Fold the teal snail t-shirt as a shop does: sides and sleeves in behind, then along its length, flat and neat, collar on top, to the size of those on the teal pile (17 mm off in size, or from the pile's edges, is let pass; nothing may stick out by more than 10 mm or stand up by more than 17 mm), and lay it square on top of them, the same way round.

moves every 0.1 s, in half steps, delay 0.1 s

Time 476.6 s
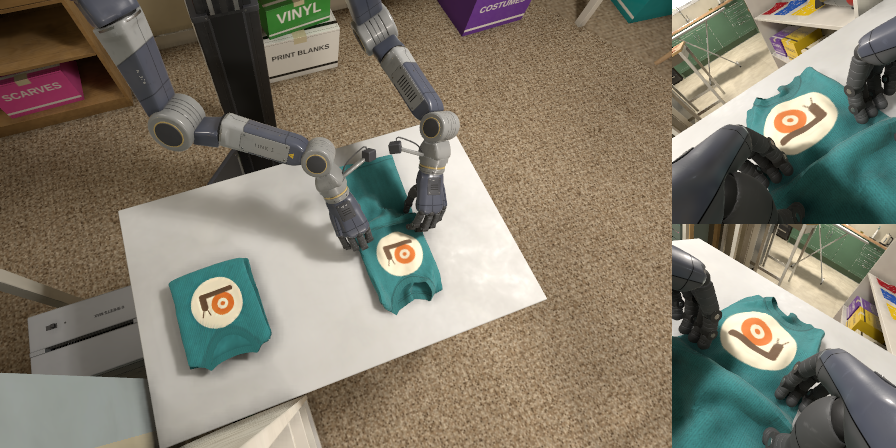C568 R521727335522597503541494409030t516526624i521570626m504571625r487569621l473571609e421675373 L552727346480597488481508598029t516474624i521430625m504430625r487429622l473427610e526677447

Rt501521494i499489497m500494498 Lt500489498i499507499m500503499l500506500
Rt502521492i499489497m500493499r500498500l500498500 Lt501478493i499512496m500506497r500506500l500506500
R497506502498500501500t501515494i500491497m500494499r500498500l500498500 L497506502498500501500t502475491i499514496m500508498
R497506502t501514494i500490497m500494499r500498500l500497500 L497504502497500499500t501480492i500511496m500507498r500503500l500503500
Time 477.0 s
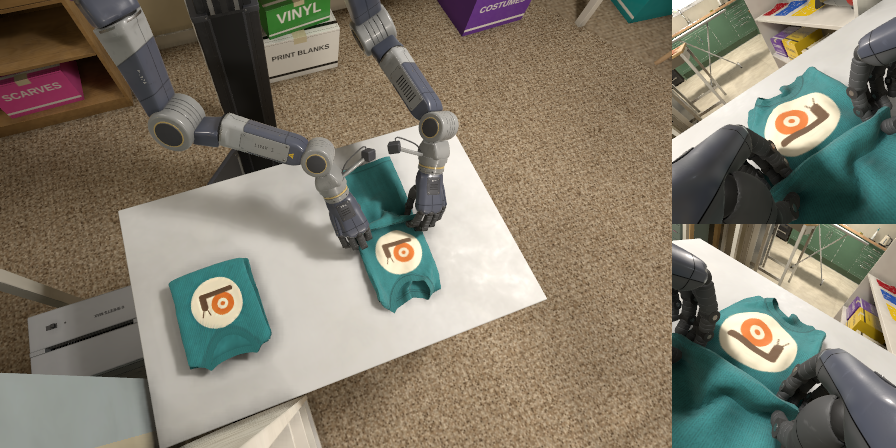C568 R521728335523597503541493409007t517542620i520562623m504566623r487565621l473567609e421675374 L552728346481597488482509598009t517460621i520439623m504434623r487436622l472434610e525677447

R495508503500500500500t502515494i500489497m500494499r500497500l500497500 L497504502i500510497m500506499
Rt502516493i500488497 L497504502497500499500t501485493i500512496m500506499r500503500l500503500
R495508503500500500500i499487496m500494499r500498500l500498500 L497506502t502484493m500506499
R495510503497500499500t502517492i499486496m500493499r500498500l500498500 Lt502483492i499514496m500506499r500502500l500503500
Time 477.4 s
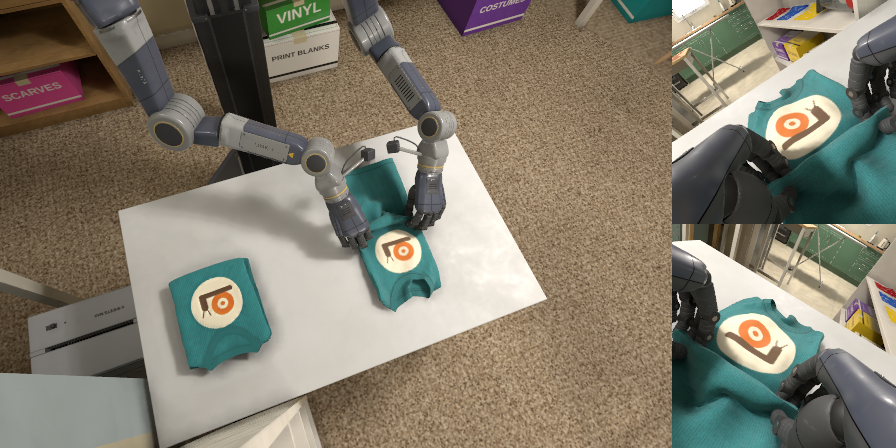C568 R521728335523597502541492409005t517543620i521562624m504564623r487562621l473564609e420675374 L552728345481597485482511598005t517457620i521439624m504437623r487439622l472437610e524678447

Rr500498500l500498500 L498506504m500506499r500502500
Rt502519491i500486495m500493499r500498500l500498500 Lt501482491i499515495m500507498r500502500
R495510503501502502500i500485495r500498500l500498500 Lt502481491m500507498r500502500l500502500
Rt502520491m500493499 L497508502t502480491i500515495m500507498r500502500
